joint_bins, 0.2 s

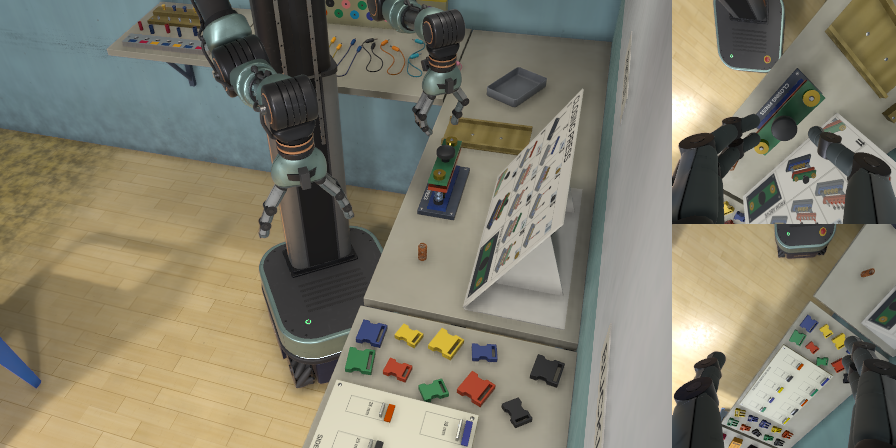R joints 45 -8 68 -6 -112 -87, 619 -170 322, 0 0 -100, 0 100 0, 126, tips 0 -75 146, 12 74 147, -12 74 147. L joints -23 0 130 0 -107 -88, 284 239 191, 0 0 -100, -3 100 0, 53, tips 0 36 145, 12 -34 146, -12 -34 147. Torso joints 901. Base. Camera 1472 -334 1102, -71 18 -68, 31 95 -8

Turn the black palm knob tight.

128 128 127 128 128 128 255 128 128 128 128 128 128 128 128 128 120 125 142 126 122 126 108 128 128 128 128 128 128 128 128 128 128 128 128 128
